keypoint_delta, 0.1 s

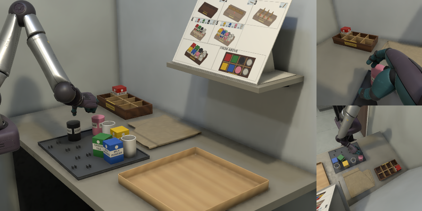R -321 597 1757, -27 78 57, 78 -17 60, 62, tips 15 8 124, 24 85 125, 6 85 126, -10 40 66, -21 40 59. Base. Camera 717, -1 32 95, 100 2 0

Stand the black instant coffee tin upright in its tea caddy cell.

R493510439477473523500491509t500500500i500500500m500500500r500500500l500500500 B500500500
